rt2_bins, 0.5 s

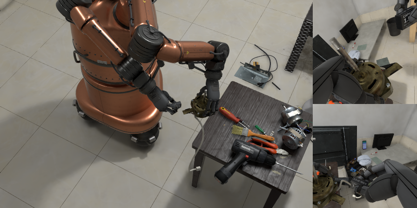R 320 473 346, -50 41 -76, 70 71 -7, 7, tips 13 30 104, 20 50 106, 5 50 105, -9 36 47. L 227 538 270, 26 -30 -92, -66 -75 6, 68, tips 12 0 105, 18 -80 106, 3 -80 106, -11 -81 102. Camera 1039 821 1460, -50 -30 -81, -48 88 -2

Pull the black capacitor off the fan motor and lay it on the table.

0 117 129 125 122 152 123 255 128 128 128 128 128 128 128 128 128 128 128 128 60 167 80 131 129 153 88 128 128 128 128 128 128 128 128 128 128 128 128
